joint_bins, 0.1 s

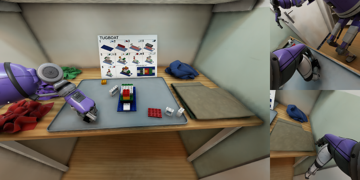R joints 131 78 -73 116 -106 83 -134, 513 -335 165, 0 0 -100, 99 -14 0, 96, tips 15 -12 123, 21 106 124, 4 106 125, -13 107 122. L joints 123 95 -95 120 122 -71 -75, 346 306 12, 0 0 -100, 3 100 0, 15, tips 17 -25 107, 18 -67 108, 6 -44 72, -10 -40 64. Torso joints 277. Base. Head 21 39. Camera 204 30 369, 72 27 -63, 35 -94 0

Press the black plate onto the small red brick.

128 128 128 128 128 128 128 255 128 128 128 128 128 128 128 128 128 128 128 128 131 120 134 126 128 127 145 1 128 127 128 128 129 127 128 128 127 128 128 128 128 128 128 128 128 128
